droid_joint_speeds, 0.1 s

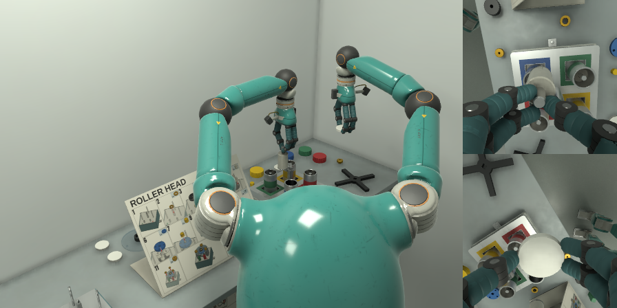R joints 122 51 -84 62 -67 105 27, 547 -183 330, -2 -1 -100, -98 -19 3, 40, tips 0 -29 145, 12 28 146, -12 28 146. L joints 124 33 -91 62 -61 93 85, 526 18 270, -3 1 -100, 84 53 -2, 3, tips 0 11 145, 12 -11 147, -12 -6 145. Torso joints 472. Base. Camera -874 191 979, 89 0 -46, -1 -100 -4

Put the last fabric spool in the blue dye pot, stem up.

[0.00, 0.00, 0.00, 0.00, 0.00, 0.00, 0.00, 0.81, 0.000, 0.000, 0.000, 0.000, 0.000, 0.000, 0.000, 0.000, 0.000, -0.15, -0.20, -0.08, -0.14, -0.01, -0.19, 0.44, 1.00, 0.000, 0.000, 0.000, 0.000, 0.000, 0.000, 0.000, 0.000, 0.000, 0.000, 0.000, 0.000, 0.00]
